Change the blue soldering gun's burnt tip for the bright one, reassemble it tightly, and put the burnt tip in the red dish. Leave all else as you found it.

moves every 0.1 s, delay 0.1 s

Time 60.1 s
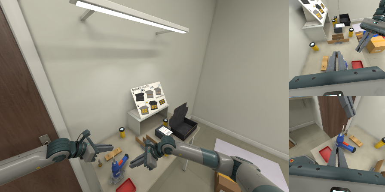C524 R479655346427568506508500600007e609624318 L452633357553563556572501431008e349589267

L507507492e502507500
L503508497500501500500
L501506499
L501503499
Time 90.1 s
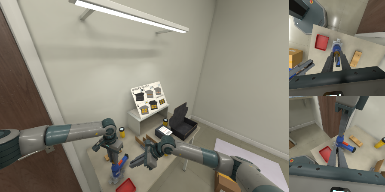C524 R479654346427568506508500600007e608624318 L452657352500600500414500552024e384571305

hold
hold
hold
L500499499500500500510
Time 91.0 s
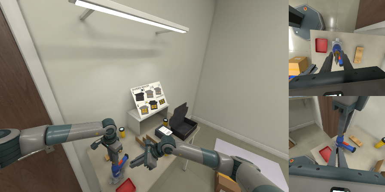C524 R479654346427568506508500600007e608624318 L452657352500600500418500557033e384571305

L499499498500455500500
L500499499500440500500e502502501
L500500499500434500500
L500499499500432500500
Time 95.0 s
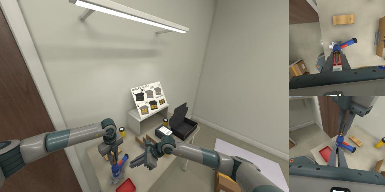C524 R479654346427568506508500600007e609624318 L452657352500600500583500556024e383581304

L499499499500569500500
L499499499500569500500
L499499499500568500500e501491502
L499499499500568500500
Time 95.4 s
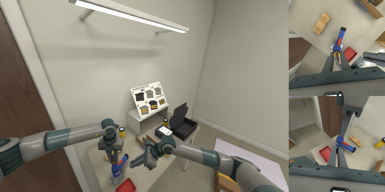C524 R479654346427568506508500600007e608624318 L452657352500600500597500476024e383578304

L500499499500569500500
L500499499500569500500
L500499499500569500500
L500500499500568500500
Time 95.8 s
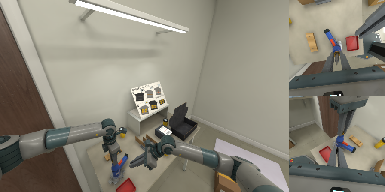C524 R479655346427568506508500600007e609624318 L452657352500600500548500412024e383576305

L499500499500568500500
L499500499500569500500
L499500499500569500500
L499500499500569500500e502494502
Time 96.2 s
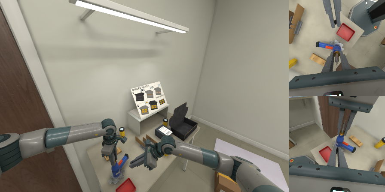C524 R479655346427568506508500600007e608624318 L452657352500600500478500403024e383575305

L500500499500568500500
L500500499500568500500
L500500499500569500500
L500500499500569500500
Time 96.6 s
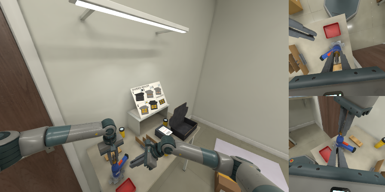C524 R479654346427568506508500600007e609624318 L452657352500600500409500460024e383572305

L499500499500569500500
L499500499500569500500
L499500499500565500500
L500500499500545500500
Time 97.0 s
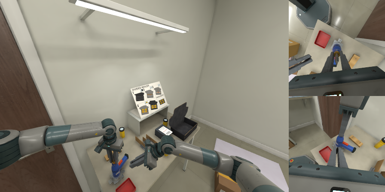C524 R479654346427568506508500600007e608624318 L452657352500600500405500531024e383572305

L500500499500523500500
L500500499500508500500
hold
hold
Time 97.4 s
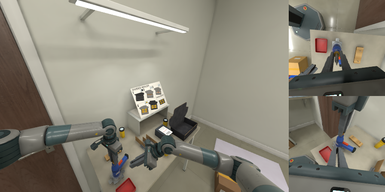C524 R479654346427568506508500600007e609624318 L452657352500600500418500558024e384571305

hold
L500500499500500500510
L500500499500500500509
hold
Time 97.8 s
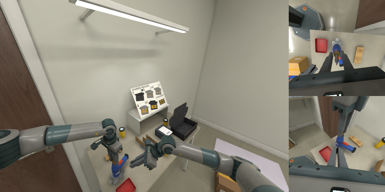C524 R479654346427568506508500600007e609624318 L452657352500600500419500558034e384571305

L499499498
L499498498500487500500e500498500
L499498498500465500500
L500499499500446500500
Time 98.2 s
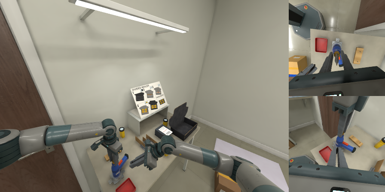C524 R479654346427568506508500600007e609624318 L452657352500600500411500545033e384571305

L500499499500435500500
L500499499500432500500
L499499499500432500500
L499499498500432500500e499503499
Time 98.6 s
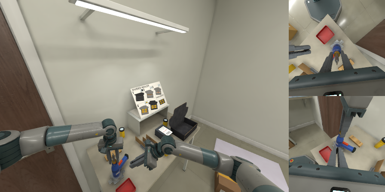C524 R479655346427568506508500600007e609624318 L452657352500600500405500468033e384573305

L499499499501431500500
L500499499501431500500
L500499499500431500500
L500499499500432500500
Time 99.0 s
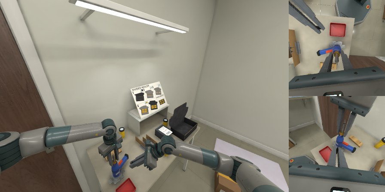C524 R479655346427568506508500600007e609624318 L452657352500600500460500408033e383574305

L499499499500432500500
L499499498501432500500
L499499498501431500500e499504499
L500499498501431500500
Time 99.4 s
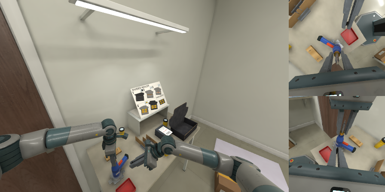C524 R479655346427568506508500600007e609624318 L452657352500600500540500409033e383576304

L500499499500431500500
L500499499500432500500
L500499499500432500500
L499499499500431500500
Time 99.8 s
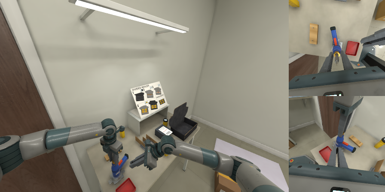C524 R479654346427568506508500600007e609624318 L452657352500600500595500468033e383578304

L499499499500431500500
L499499499501431500500
L500499498501432500500e502507500
L500499498500432500500
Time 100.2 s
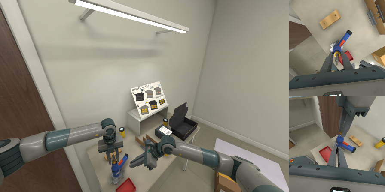C524 R479654346427568506508500600007e609624318 L452657352500600500592500539033e383580304

L500499499500432500500
L499499499500431500500
L499499499500431500500
L500499498500444500500e503505501
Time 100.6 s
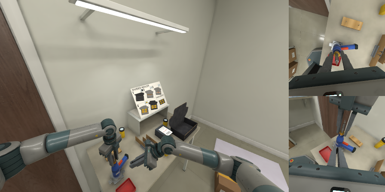C524 R479655346427568506508500600007e609624318 L452657352500600500523500597033e383584303

L500499498500466500500
hold
L500499499500496500500
L499499499500499500481
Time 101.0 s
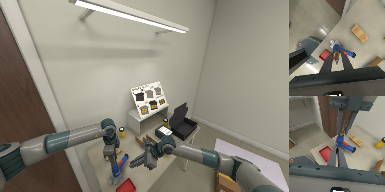C524 R479655346427568506508500600007e608624318 L452657352500600500493500600033e383584303

hold
hold
hold
L499499499500513500500
L499499499500535500500
